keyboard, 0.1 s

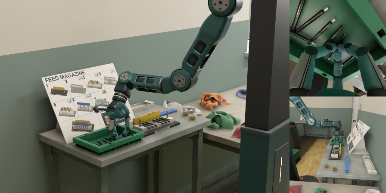R -119 686 1847, -3 100 -3, 53 4 85, 3, tips 0 -12 151, 8 4 150, -8 4 150. Base. Camera 707, 0 27 96, 100 0 0

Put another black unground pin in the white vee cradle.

> r1 x3
